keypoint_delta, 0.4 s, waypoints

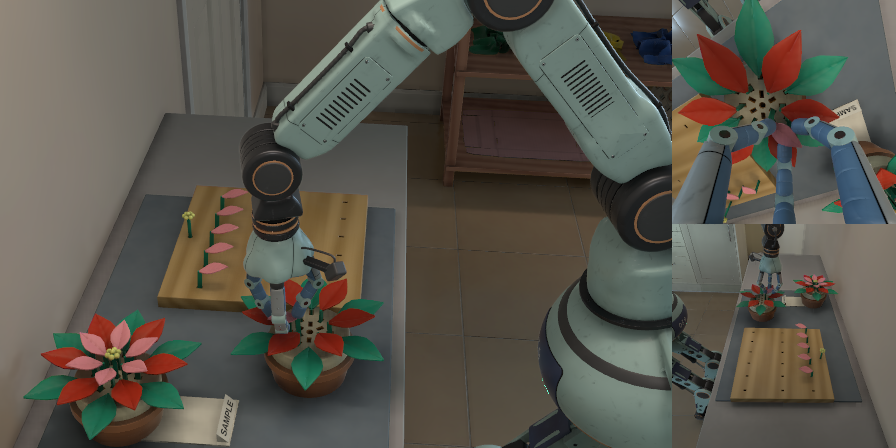R -54 841 947, 6 100 1, -89 6 -46, 22, tips 0 -19 146, 16 9 146, -16 10 146. Base. Camera 976, 1 59 81, 100 -2 0

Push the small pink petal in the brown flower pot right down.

R506506503487503494495499498t500498501i499500500m501499500 B500500500
